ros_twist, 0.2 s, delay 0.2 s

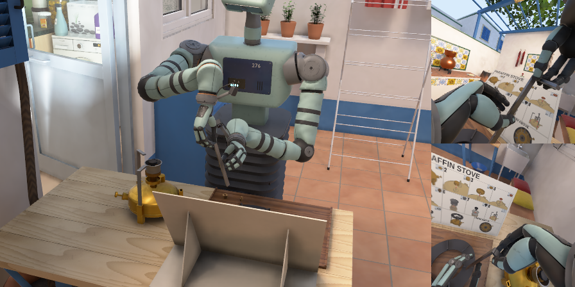R 532 -6 288, -18 32 -93, 85 -42 -31, 8, tips 13 28 104, 17 48 105, 3 48 105. L 517 34 213, 85 -37 -39, -48 -84 -24, 17, tips 12 -24 105, 18 -54 106, 4 -54 106. Base. Camera 1697 330 805, -89 -25 -39, -28 96 3

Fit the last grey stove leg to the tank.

right_twist: {linear: {x: 0.000, y: 0.000, z: 0.000}, angular: {x: 0.00, y: 0.00, z: 0.00}}
right_gripper: {position: 0.000}
right_thumb: {thumb_x: 0.000, thumb_y: 0.000, thumb_z: 0.000}
right_index: {index_x: 0.000, index_y: 0.000, index_z: 0.000}
right_middle: {middle_x: 0.000, middle_y: 0.000, middle_z: 0.000}
left_twist: {linear: {x: -0.061, y: 0.026, z: 0.024}, angular: {x: 0.00, y: 0.00, z: 0.00}}
left_gripper: {position: 0.017}
left_thumb: {thumb_x: 0.000, thumb_y: 0.000, thumb_z: 0.000}
left_index: {index_x: 0.000, index_y: 0.000, index_z: 0.000}
left_middle: {middle_x: 0.000, middle_y: 0.000, middle_z: 0.000}
cmd_vel: {linear: {x: 0.000, y: 0.000}, angular: {z: 0.00}}
